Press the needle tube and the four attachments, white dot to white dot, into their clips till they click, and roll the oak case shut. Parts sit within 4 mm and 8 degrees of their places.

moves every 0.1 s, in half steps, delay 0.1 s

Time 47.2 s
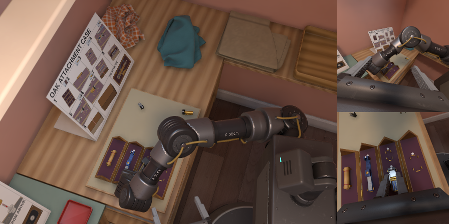C561 R480856381517584552595500468019e509764377 L507762326471537588596508528110e522748204

R500512503507500498500
R502518501
R502520501
R500522503
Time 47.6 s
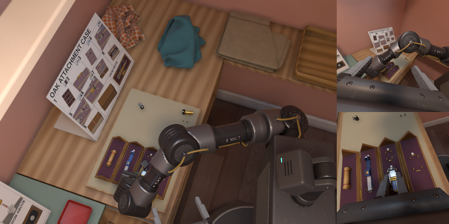C561 R480857381518581556595501468019e509767372 L507762326471537588596508528110e522748204

hold
R500518503
R500506503
R500494503
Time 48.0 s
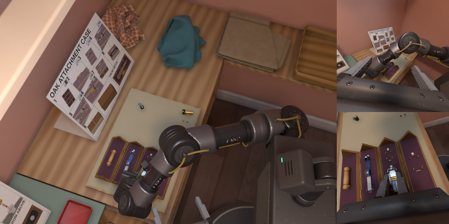C561 R480857381518581556595501468019e509768371 L507762326471536588596508528110e522748204

R500490503
hold
hold
hold
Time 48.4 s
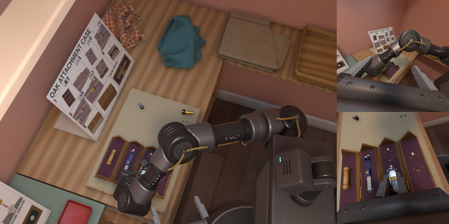C561 R480856381519582555595499468019e509766373 L507762326471537588596508528110e522748204

R500496500
hold
hold
hold
R501502498
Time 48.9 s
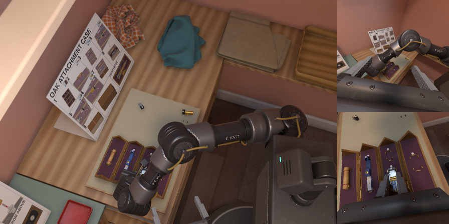C561 R480856381519582555595499468019e509766373 L507762326471537588596508528110e522748204

R500506500
R500506500
hold
hold
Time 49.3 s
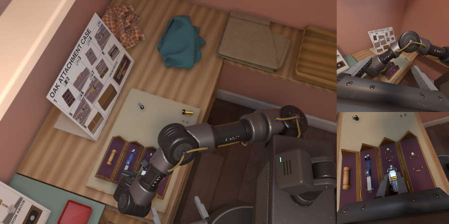C561 R480857381519581556595500468019e509767373 L507762326471537588596508528110e522748204

hold
R501500498500500500511
hold
hold
hold
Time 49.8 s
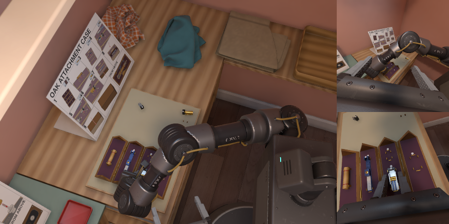C561 R480857381519581556595500468030e509767372 L507762326471537588596508528110e522748204

R500496503
R500488503
R498474509500498500500e507468508
R499456517500494500500
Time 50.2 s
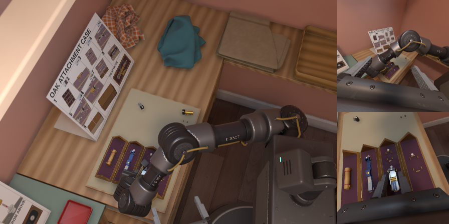C561 R480855381518581556595500468030e509766373 L507762326471537588596508528110e522748204

R497448539503488500500
R497450562504480498500
R494464585504472498500
R492480601507468498500
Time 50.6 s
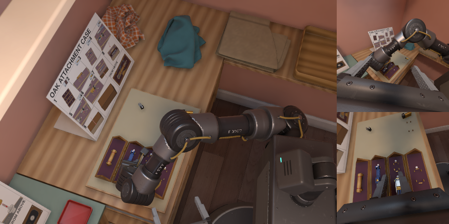C561 R479846390513580559598500479030e510756378 L507762326471537588596508528110e522748204

R491494612508464499500
R491498615508462499500e506466576
R492500613507464501500e509468576
R491498615509464502500e510476584
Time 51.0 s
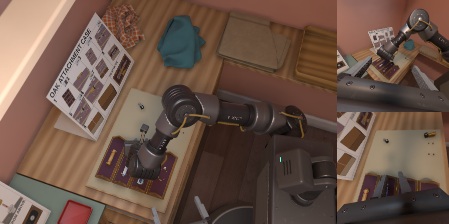C561 R477844413497577564600500505030e511748394 L507762326471537588596508528110e522748204

R492500613509464502500e511490603
R492500613509462502500e515498616
R492502613508464503500e522506627
R492504611506464502500e528516629
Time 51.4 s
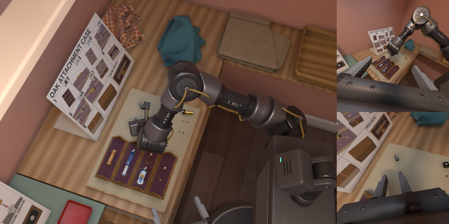C561 R476844437479573565595500530030e514745414 L507762326471537588596508528110e522748204

R492512598506468502500e531522619
R493518576505474504500e529528596
R496522553505482504500e521530570
R498520529e511528544
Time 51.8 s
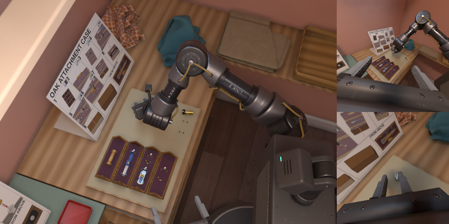C561 R474846454466570562588500548030e520749438 L507762326471537588596508528110e522748204

R499514512502496501500e504522524
Re504516518
hold
hold
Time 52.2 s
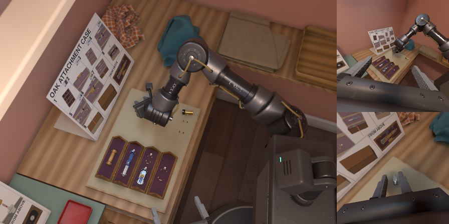C561 R474849458463569562585500552030e522754445 L507762326471537588596508528110e522748204

hold
hold
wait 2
R502518501
R502534501e493536509
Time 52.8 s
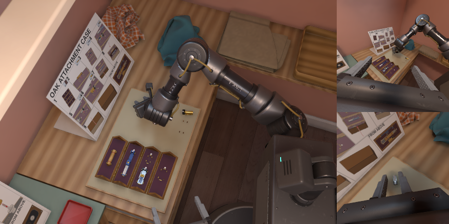C561 R474850458462569562585500552030e522754445 L507762326471537588596508528110e522748204

R499540502e495548519
R499534502
R500520500
hold
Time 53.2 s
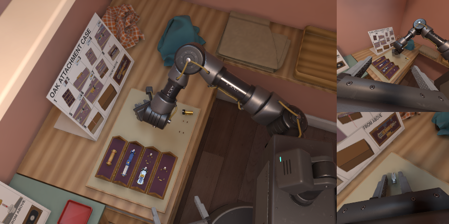C561 R474857458463569562586500552030e520762448 L507762326471537588596508528110e522748204

hold
hold
hold
R502500501500500500470
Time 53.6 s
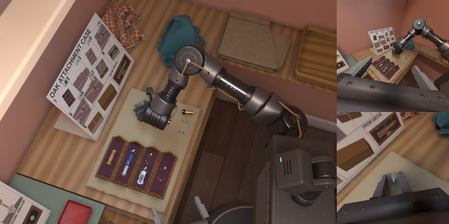C561 R474857458463569562585500552030e520762447 L507762326471537588596508528110e522748204

hold
R500500500
hold
hold
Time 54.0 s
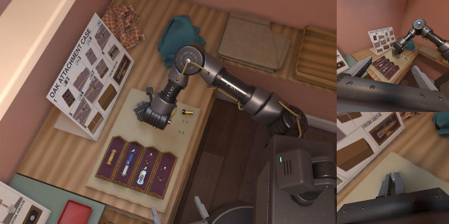C561 R474857458463569562586500552012e520762447 L507762326471537588596508528110e522748204

hold
R500496500
R500488500498498499500
R501472496498494499500
R503454490500488500500
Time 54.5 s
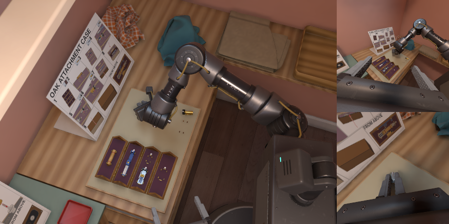C561 R474856458462570561585500553011e521761448 L507762326471537588596508528110e522748204

R505444481500480500500
R505446471498472499500
R506462467497466498500
R507482465497462498500e540494547
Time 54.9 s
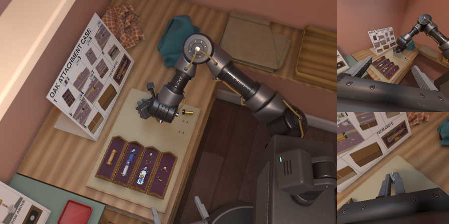C561 R475845453453570554575500566011e526754452 L507762326471537588596508528110e522748204

R507496465498460499500e541516558
R506500464498460499500e543534565
R506500464498460499500e548538566
R507500462497460498500e552546566
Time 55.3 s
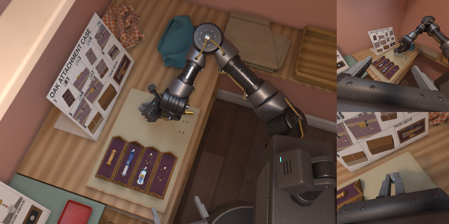C561 R476844446442572538554500584011e534755462 L507762326471537588596508528110e522748204

R507500462497460498500e553542559
R507500465498460499500e553534552
R507500465498460499500e553530546
R507500462500460497500
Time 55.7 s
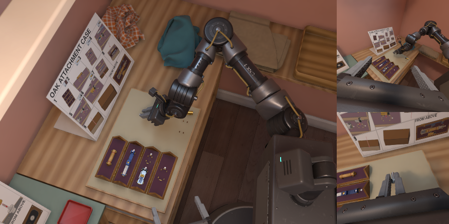C561 R478844439435573522532500595011e544763473 L507762326471537588596508528110e522748204

R507500462500460497500
R507500462500458497500
R508500463498460496500
R508500463498460496500
